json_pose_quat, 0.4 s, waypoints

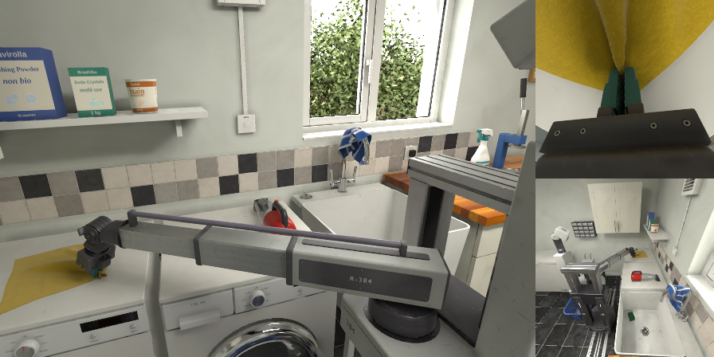R 807 -520 870, 31 -28 -91, -69 -72 -1, 5. Base. Camera 492 435 1445, -27 -91 -31, -95 30 -3
{"arm": {"position": [0.807, -0.520, 0.870], "rotation": [0.076, 0.906, -0.366, 0.200], "gripper": 0.005}, "base": [0.000, 0.000, 0.000]}

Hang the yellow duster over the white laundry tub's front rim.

{"arm": {"position": [0.807, -0.520, 0.878], "rotation": [0.079, 0.905, -0.366, 0.201], "gripper": 0.000}}
